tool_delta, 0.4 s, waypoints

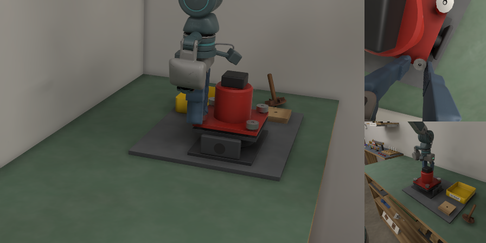R 43 401 1069, 0 100 0, -23 0 -97, 34. Camera 488, 1 36 93, 100 -4 0

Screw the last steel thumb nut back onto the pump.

R513502500500500406500
